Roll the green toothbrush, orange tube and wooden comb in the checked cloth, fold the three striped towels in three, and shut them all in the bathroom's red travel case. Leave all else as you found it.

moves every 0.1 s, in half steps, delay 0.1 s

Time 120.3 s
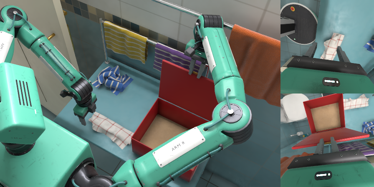C555 R551736439489597480414500551024e561682356 L438805434500600500545500589070e373705480

R507504510506500496500
R507504510506500496500
R505504509508500497500
R505504509508500497500
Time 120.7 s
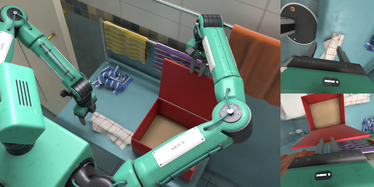C555 R552736441491598485414501551024e561682356 L438805434500600500545500589070e373705480

R505506509506500496500
R505506509506498496500
R498498499500500500500
R496500494499500502500
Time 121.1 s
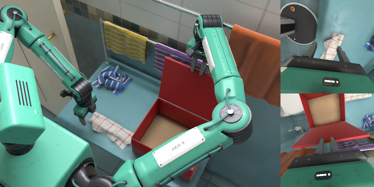C555 R553737443494599488414501551024e561682356 L438805434500600500545500589070e373705480

hold
hold
hold
hold
R499502497502500501512
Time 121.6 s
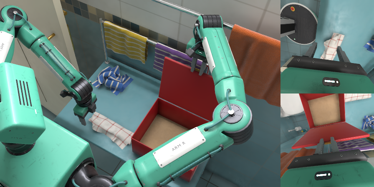C555 R553737443493599488414500551024e561682356 L438805434500600500545500589070e373705480

hold
R500500496
hold
hold
R497484492504500495500
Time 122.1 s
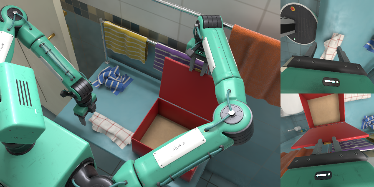C555 R553737443493599489414500551036e561683355 L438805434500600500545500589070e373705480

R495468487510500493500
R486462474511504494500
R479468460511510494500
R475478445509518495500
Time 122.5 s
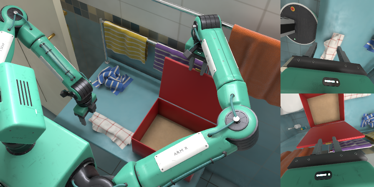C555 R551731439497600496415500553036e563680350 L439805434500600500545500589070e373705480

R471484434506524496500
R473490433503528497500e512492444
R476496437501528498500e509490447
R481506439500526500500
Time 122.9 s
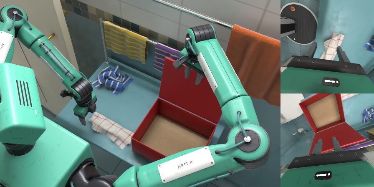C555 R546728426501600501426500567036e566678336 L439805434500600500545500589070e373705480

R487512441499526502500
R491520441497528501500
R494528440497530501500
R499536440500530500500
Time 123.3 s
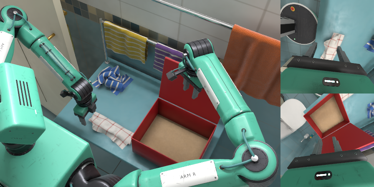C555 R544732413500600500442500581036e568679325 L439805434500600500545500589070e373705480

R500540441500530500500
R504540447500528500500
R505540454500526500500e505520460
R504532467499520502500e502512472
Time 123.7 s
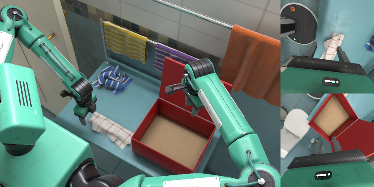C555 R545741401501600500461500592036e571685313 L439805434500600500545500589070e373705480

R502522477499512502500
R499512488500506500500
hold
R498498499
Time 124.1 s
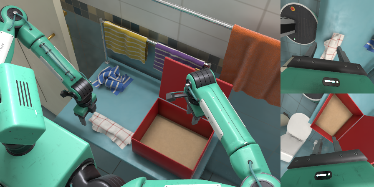C555 R545746397500600500469500595036e571687307 L439805434499600500545500589070e373705480

hold
R494498499500502500504
R478504505500508500500 L494494504
R457510512498514499507 L491490511500502500497
R436518520498520499500 L488486521
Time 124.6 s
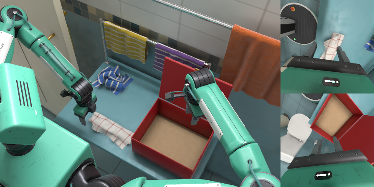C555 R544746398500600500471500596040e571687308 L438805434499600500545500589070e373705480

R420524526500526500507 L486484527500502500497
R415530528500528500500e495484570 L486482531
R418532527500528500506e490482575 L490482533500502500500
R421534524500526500500e488486576 L491484533
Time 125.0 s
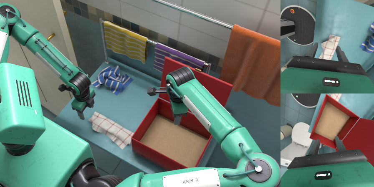C555 R529752403500600499489501599054e570684321 L436802440499600500546500589064e366701480

R423536525500526500507e486494579 L492484536500502500495
R425538525502524501500e481496581 L493484539
R427540526502522501507 L494486541500502500500
R429540527500522500500 L495488540
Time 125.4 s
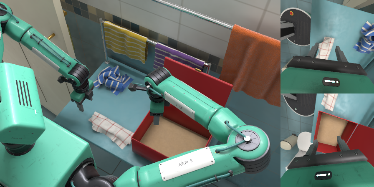C555 R512760409500600499509501600067e567682338 L435798448500600500548500588059e360699479

R429542525500522500506 L496488542501502498496
R431544526502520501500 L496488542501502498500
R434546525502520501503e466514579 L498490543500502500496
R431548526500520500500e460514583 L500490548500502500500
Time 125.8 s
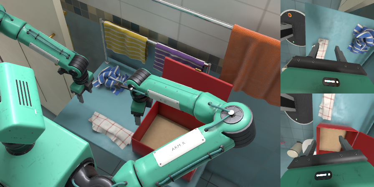C555 R497770415501600499525500597080e561683356 L434796457500600500549500587055e355698479

R430548528500520500503 L503492556503504499496
R432552529502520501500 L505492562505504498500e496494498
R432556529502518501503 L506492564505502498497e498494499
R436558526500516500500 L510490566506502496500e500502500
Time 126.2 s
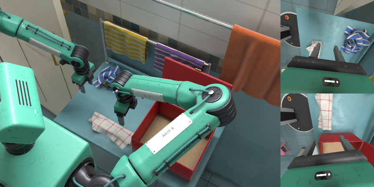C555 R482781422501600499539500592086e552688374 L435794470501600501551499586047e352697478

R443560525502516501503 L511492564506502496496e502504501
R451566522502512501500 L509494557505502498500e508502501
R461568518502508501500 L510496546505502498500
R472572514 L510496535503500497500
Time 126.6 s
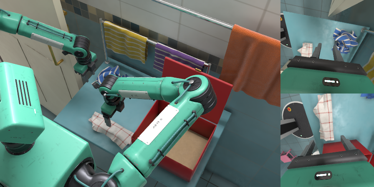C555 R469795428500600499549500587092e541697388 L436793484503600505552495585040e352697478

R478578510 L509498528503500497496
R484584506 L510498522
R489584504 L509498519503500499500
R496578500e481554513 L507498514503500499500
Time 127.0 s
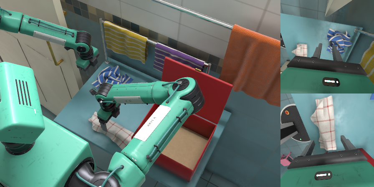C555 R464812431500600500551500586092e535709395 L438793491504600507553492585036e353698478

R498566499e482542511 L506498511503500499500
R499550497 L506498507503500499500
R500534496500500500500 L503498503
R501514498
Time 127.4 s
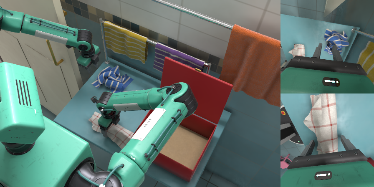C555 R463827431500600500551500586092e531719397 L440793494505600508553490584036e354698479

R501502498
hold
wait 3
R502498496 L502496496
R503500497
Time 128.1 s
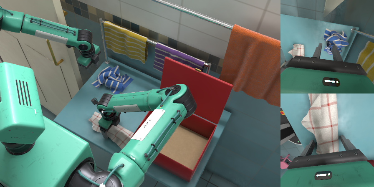C555 R463830431500600500551500586092e531721397 L440793495505600508553490584036e354698479

hold
R502498496 L502498496
hold
hold
R499498497500500500497
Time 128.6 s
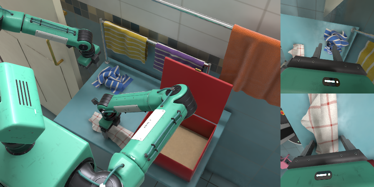C555 R463830431500600500551500586092e531721397 L440793495505600508553490584036e354698479

hold
R501500498500500500497
hold
R501498498500500500497
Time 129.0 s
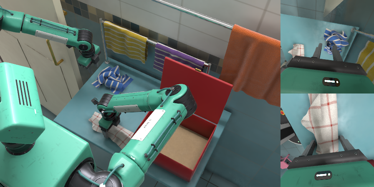C555 R463830431500600499551500586086e531721397 L440793495505600508553490584036e354698479

hold
R499498497502500501497
hold
R502498496500500500497
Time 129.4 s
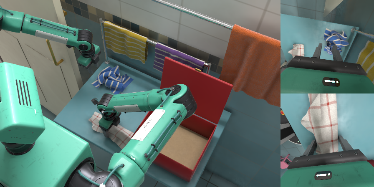C555 R463830431500600500551500586080e531721397 L440793495505600508553490584036e354698479

hold
R501498498500500500497
hold
R499500497500500500497
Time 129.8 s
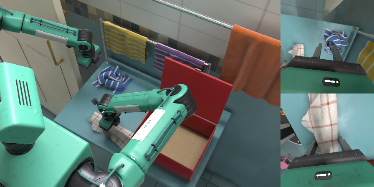C555 R463830431500600500551500586074e531721397 L440793495505600508553490584036e354698479

hold
R501498498500500500497
hold
R501498498500500500497
